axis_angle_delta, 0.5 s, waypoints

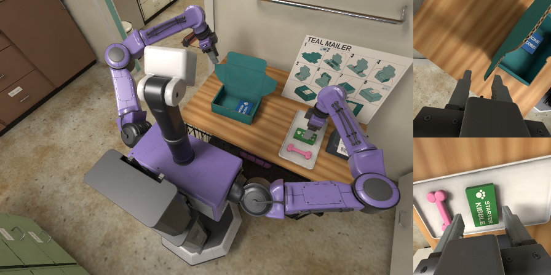R 490 -337 68, 0 0 -100, 100 0 0, 68. L 580 184 217, 22 -30 -93, -89 -46 -6, 38. Base. Camera -126 -226 798, 43 31 -85, 50 -86 -7

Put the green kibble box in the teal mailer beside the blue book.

right position: 0.3 -0.4 -4.6; rotation: 0.33 -0.46 -0.82 0.1
left position: 0.0 0.0 0.0
base: 0.0 0.0 0.0
